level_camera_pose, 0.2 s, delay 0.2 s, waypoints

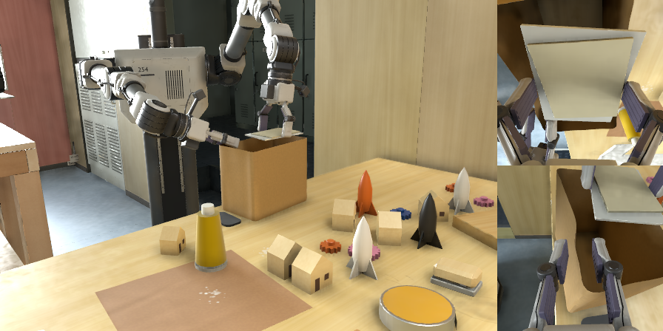R -58 252 1143, 82 41 41, 52 -21 -83, 28. L 60 233 1148, -13 99 -9, 57 0 -82, 92. Camera 1225, -1 27 96, 100 3 0
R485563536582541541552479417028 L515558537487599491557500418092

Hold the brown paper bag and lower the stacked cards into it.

R486563536582541541552480417002 L515558537487599491557500418091
